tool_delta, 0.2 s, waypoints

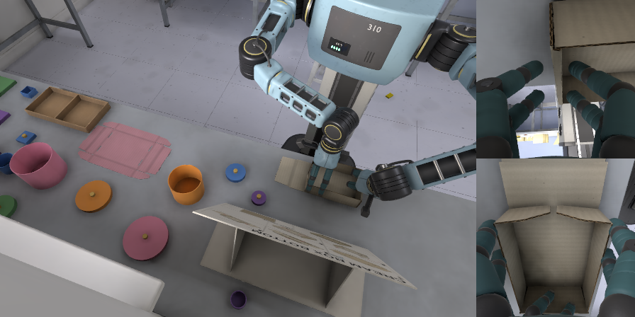R 248 736 453, 0 100 0, 34 0 94, 109, tips 19 -65 131, 19 60 132, -19 59 132, -19 -66 131. L 376 737 408, 17 87 46, -91 -5 42, 25, tips 19 21 131, 19 -20 131, -19 -21 131, -19 21 131. Base. Camera 781, -1 82 57, 100 1 0

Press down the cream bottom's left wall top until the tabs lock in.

R500500501500500500485t500511503i500484503m500481503r500519505 L495502496497471505501t500501500i500500500m500500500r500501500 B500500500
